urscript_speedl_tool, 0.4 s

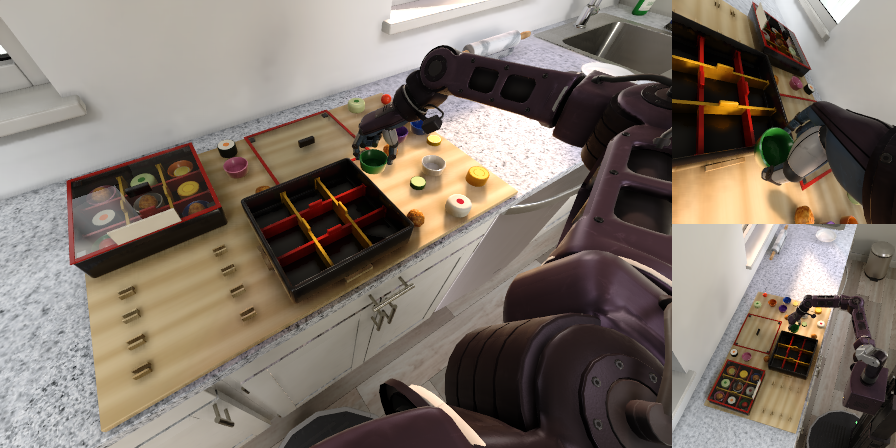R 74 395 485, 0 100 0, -98 0 22, 35, tips 13 5 104, 12 69 105, 6 37 56, -8 35 50, -18 34 45. Base. Camera 1420, 0 79 62, 100 0 0

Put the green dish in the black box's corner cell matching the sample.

speedl(in_tool([0.025, 0.123, 0.036, -0.01, 0.01, 0.00]), a=5)
rq_move(192)
set_thumb([0.000, 0.000, 0.000])
set_index([0.000, 0.000, 0.000])
set_middle([0.000, 0.000, 0.000])
set_ring([0.000, 0.000, 0.000])
set_little([0.000, 0.000, 0.000])
set_base([0.000, 0.000, 0.000])
